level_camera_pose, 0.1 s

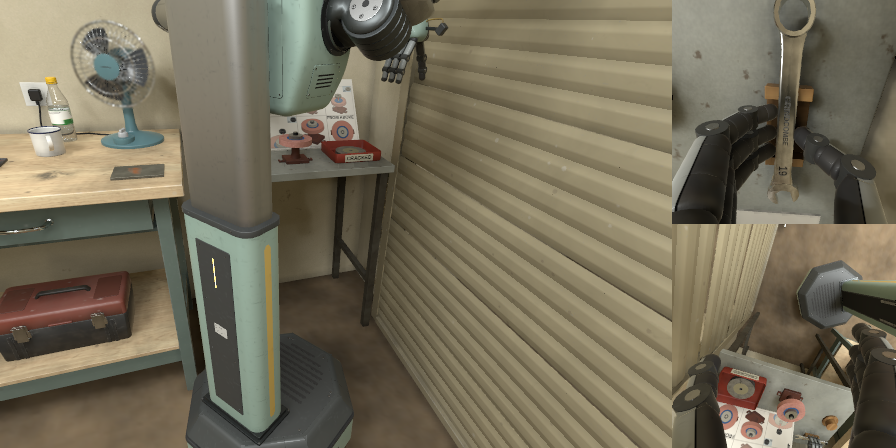R 202 110 1103, -1 100 -1, -69 -1 -73, 126, tips 0 -75 145, 23 74 147, 0 74 147, -23 74 147. L -452 451 1581, 0 100 -4, -32 4 95, 16, tips 0 19 144, 23 -15 146, 0 -15 147, -23 -15 147. Base. Camera 1326, 3 46 89, 100 -6 0
R551527526499600499431499427126t500500500i500500500m500500500r500500500 L387613645500600496468504595016t500500500i500500500m500500500r500500500 B500500500

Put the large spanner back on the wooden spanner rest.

L387613645500600496468504595020t500502500i500498500m500498500r500498500
